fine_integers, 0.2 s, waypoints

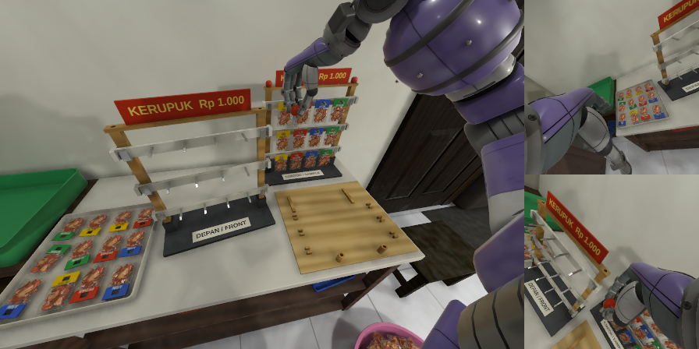R 479 -332 1133, 5 1 -100, 99 12 5, 13, tips 15 30 124, 22 60 125, 4 57 126, -13 54 122. L 356 343 1141, 0 0 -100, -100 0 0, 96, tips 15 12 123, 21 -106 124, 4 -106 125, -13 -107 122. Base. Head -32 40. Camera 172 -45 1278, 65 -41 -64, -53 -85 0
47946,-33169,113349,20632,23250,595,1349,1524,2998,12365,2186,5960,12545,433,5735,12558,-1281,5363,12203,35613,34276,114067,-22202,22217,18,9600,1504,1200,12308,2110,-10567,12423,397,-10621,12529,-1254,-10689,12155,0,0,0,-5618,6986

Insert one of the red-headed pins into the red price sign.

51635,-30886,116850,20588,23233,570,0,1691,4692,11814,2004,4822,12097,471,5108,12295,-1282,5358,12204,35609,34256,113994,-22209,22236,9,9600,1504,1200,12308,2110,-10567,12423,397,-10622,12529,-1254,-10689,12155,-1,18,0,-5620,6987
